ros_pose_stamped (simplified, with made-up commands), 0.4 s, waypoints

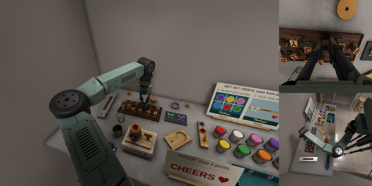R 739 171 49, 0 0 -100, 9 -100 0, 18. Base. Camera 237 28 539, 74 26 -62, 33 -94 0
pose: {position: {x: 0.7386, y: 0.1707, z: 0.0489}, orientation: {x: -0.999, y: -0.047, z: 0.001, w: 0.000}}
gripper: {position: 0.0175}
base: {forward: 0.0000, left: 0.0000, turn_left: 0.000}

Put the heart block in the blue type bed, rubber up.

pose: {position: {x: 0.7257, y: 0.1822, z: 0.1038}, orientation: {x: -0.996, y: -0.075, z: -0.045, w: 0.018}}
gripper: {position: 0.0149}
base: {forward: 0.0001, left: 0.0001, turn_left: 0.000}
